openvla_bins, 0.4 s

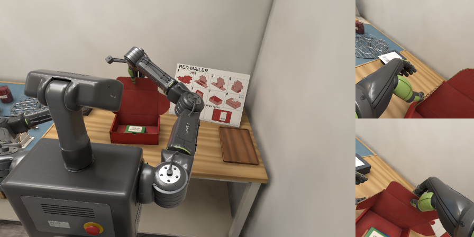R -211 -182 1101, -10 68 73, -9 -73 67, 0, tips 14 41 124, 20 54 125, 5 53 125, -13 52 122, -28 53 109. L -367 -101 1142, 54 6 84, 74 43 -51, 62, tips 15 -7 124, 21 -84 125, 4 -85 125, -12 -85 122, -27 -87 109. Base. Camera 1587, 7 -82 -57

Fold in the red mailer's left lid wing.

128 128 128 128 128 128 0 128 128 128 128 128 128 128 128 128 128 128 128 128 128 128 144 127 128 122 173 162 170 128 127 128 128 128 128 128 128 128 128 128 128 128 128 128 128 128 128
